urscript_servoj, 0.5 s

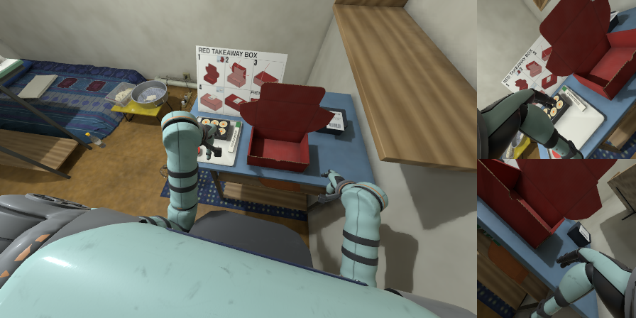R joints -9 7 -4 128 32 -95 33, 354 -238 870, 0 0 -100, 100 0 0, 81, tips 13 -10 103, 18 89 104, 3 90 105. L joints 8 -7 -6 140 42 -140 54, 362 180 995, 0 0 -100, -100 0 0, 81, tips 13 10 103, 18 -89 104, 3 -90 105. Torso joints 326. Base. Head 14 57. Camera 81 19 1439, 48 13 -87, 24 -97 -1
servoj([-0.1576, 0.1173, -0.0648, 2.2350, 0.5605, -1.6540, 0.5838]) # right
rq_move(0) # right
set_thumb([0.013, -0.010, 0.103]) # right
set_index([0.018, 0.089, 0.104]) # right
set_middle([0.003, 0.090, 0.105]) # right
servoj([0.1479, -0.1278, -0.1111, 2.4493, 0.7391, -2.4455, 0.9402]) # left
rq_move(0) # left
set_thumb([0.013, 0.010, 0.103]) # left
set_index([0.018, -0.089, 0.104]) # left
set_middle([0.003, -0.090, 0.105]) # left
set_torso([0.326])
set_base([0.000, 0.000, 0.0000])
set_head([0.2416, 1.0026])

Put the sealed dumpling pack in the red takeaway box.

servoj([-0.1533, 0.1235, -0.0550, 2.2256, 0.5731, -1.6491, 0.5798]) # right
servoj([0.1554, -0.1305, -0.1222, 2.4392, 0.7273, -2.4467, 0.9463]) # left
set_base([-0.041, 0.049, 0.0207])
